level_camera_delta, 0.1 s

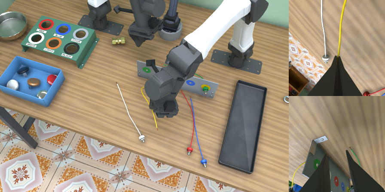R -22 809 706, 21 95 -23, 56 8 82, 30. L 17 825 441, -30 93 -22, 92 35 18, 2. Camera 911, -1 87 50, 100 1 0

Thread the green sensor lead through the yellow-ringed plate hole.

R500500500 L516515479499499498499
